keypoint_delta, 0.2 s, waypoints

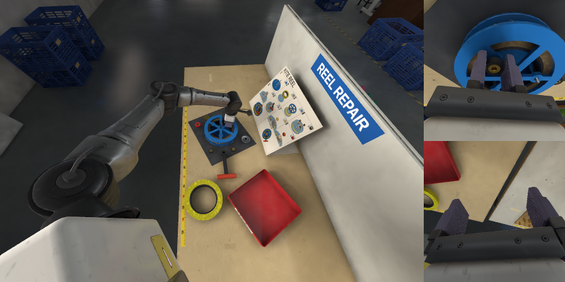R 398 381 -190, 0 100 0, 61 0 -79, 94. L 103 675 508, 0 100 0, -23 0 -97, 26. Head 52 60. Camera 742, 0 87 49, 100 0 0

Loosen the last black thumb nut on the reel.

R500500500 L500499501497499490501499509 E499500
